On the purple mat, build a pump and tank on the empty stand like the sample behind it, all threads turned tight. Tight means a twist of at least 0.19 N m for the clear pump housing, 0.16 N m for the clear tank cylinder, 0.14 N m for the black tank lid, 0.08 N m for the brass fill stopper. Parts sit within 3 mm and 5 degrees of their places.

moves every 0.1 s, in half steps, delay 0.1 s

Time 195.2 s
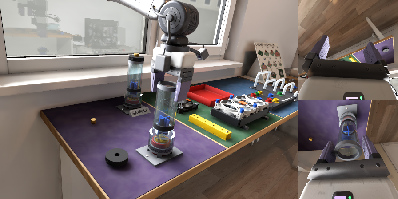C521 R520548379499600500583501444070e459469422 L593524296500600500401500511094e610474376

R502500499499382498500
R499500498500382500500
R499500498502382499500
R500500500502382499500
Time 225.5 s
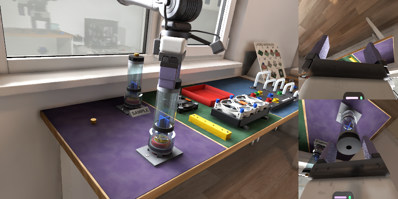C521 R520540380499600500496500400070e468473440 L593524296500600500401500511094e610474376

R499500498500378500500e445478436
R499500498502380499500
R502500499502380499500
R500498500500380500500
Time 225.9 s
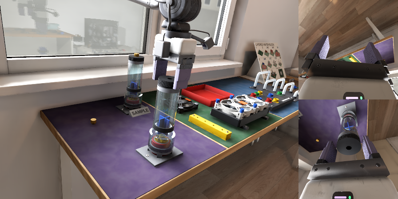C521 R520540379499600500575501434070e457468426 L593524296500600500401500511094e610474376

R500498500499380498500
R500500500502378499500e474478443
R502500499502378499500
R502500499500380500500
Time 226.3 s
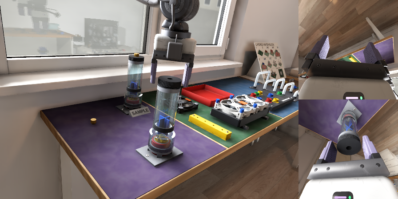C521 R520540380500600500599500516070e452464413 L593524296500600500401500511094e610474376

R499500498499380498500
R500500500500382500484
R498500501500420500500
R500500500502466499500
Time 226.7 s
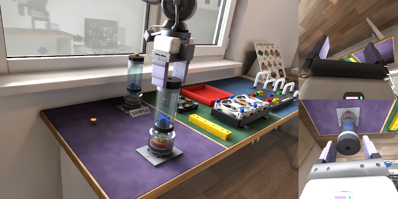C521 R520540379500600499559501581070e449459402 L593524296500600500401500511094e610474376

R501500502
R502500499500500500500
hold
R502498499500504500500
R502498499500538500494
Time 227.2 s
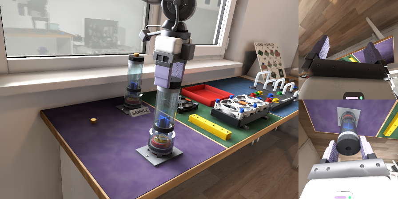C521 R519540380500600500557500582058e449458401 L593524296500600500401500511094e610474376

R502500499498580501500
R502500499498606501500e510524559
R501500498500612500500
R499500498500614500500
